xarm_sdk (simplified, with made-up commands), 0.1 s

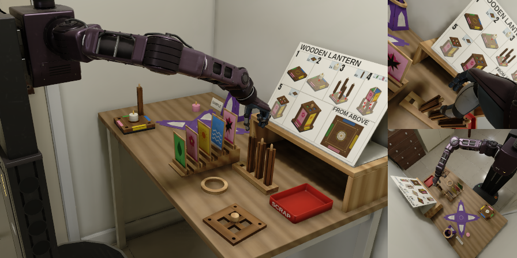R 532 -447 992, 0 0 -100, 99 -11 0, 41, tips 13 12 105, 20 66 106, 5 66 105, -8 34 55, -18 32 50. Base. Camera -301 -1254 1512, 53 73 -42, 81 -59 1
arm.set_servo_cartesian([531.9, -446.5, 991.7, 179.9, -0.2, 83.7])
arm.set_gripper_position(435)
arm.move_thumb(12.8, 11.9, 104.7)
arm.move_index(19.8, 65.5, 105.6)
arm.move_middle(5.2, 66.1, 105.0)
arm.move_ring(-7.9, 34.2, 55.3)
arm.move_little(-17.8, 32.5, 50.0)
base.move(0.0, 0.0, 0.0)

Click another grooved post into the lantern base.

arm.set_servo_cartesian([531.4, -445.9, 983.0, 179.9, -0.2, 83.7])
arm.set_gripper_position(372)
arm.move_thumb(12.8, 16.9, 104.7)
arm.move_index(19.8, 59.5, 105.6)
arm.move_middle(5.2, 61.1, 105.0)
arm.move_ring(-7.9, 34.2, 54.8)
arm.move_little(-17.7, 32.5, 50.1)
base.move(-0.2, 0.0, 0.0)
